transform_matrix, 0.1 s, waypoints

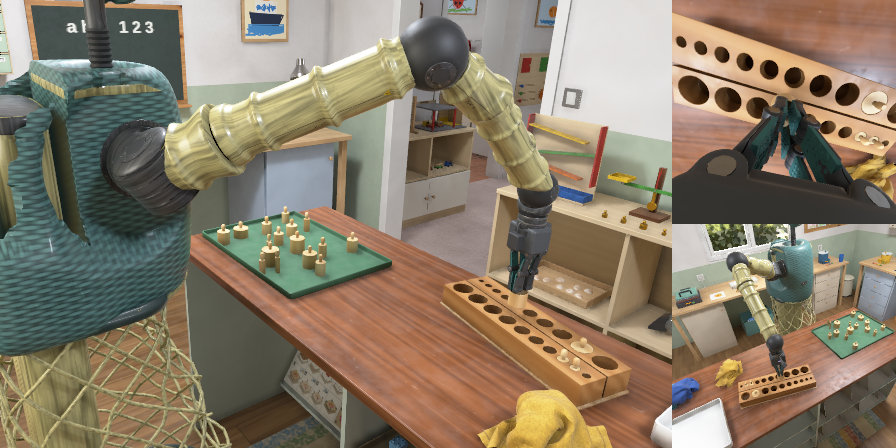R 782 -535 147, -1 0 -100, -21 -98 0, 5. Base. Camera -284 -1191 727, 57 74 -36, 80 -60 3
matrix: 0.978 -0.210 -0.011 0.782 -0.210 -0.978 0.004 -0.535 -0.011 -0.002 -1.000 0.147; gripper: 0.005
base: 0.000 0.000 0.000

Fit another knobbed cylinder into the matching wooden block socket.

matrix: 0.978 -0.210 -0.012 0.783 -0.210 -0.978 -0.013 -0.564 -0.009 0.015 -1.000 0.147; gripper: 0.000
base: 0.000 0.000 -0.001
